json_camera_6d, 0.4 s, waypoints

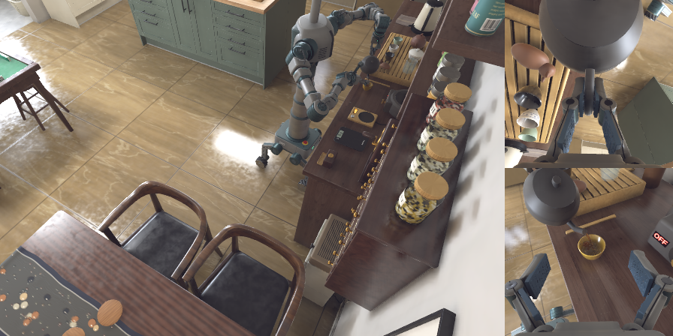R 683 -563 1920, 73 -21 65, 60 65 -47, 96. L 790 -765 2027, 5 47 88, -98 -16 14, 8. Base. Camera 2268, -1 -59 -81
{"right": {"position": [0.683, -0.563, 1.920], "rotation": [0.327, -0.731, -0.599, 0.600, 0.650, -0.467], "gripper": 0.096}, "left": {"position": [0.790, -0.765, 2.027], "rotation": [-0.209, 0.869, -0.448, -0.976, -0.162, 0.142], "gripper": 0.008}, "base": [0.000, 0.000, 0.000]}

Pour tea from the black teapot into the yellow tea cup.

{"right": {"position": [0.683, -0.562, 1.919], "rotation": [0.326, -0.731, -0.600, 0.600, 0.650, -0.466], "gripper": 0.096}, "left": {"position": [0.790, -0.765, 2.026], "rotation": [-0.210, 0.866, -0.454, -0.976, -0.162, 0.142], "gripper": 0.000}, "base": [0.000, 0.000, 0.000]}
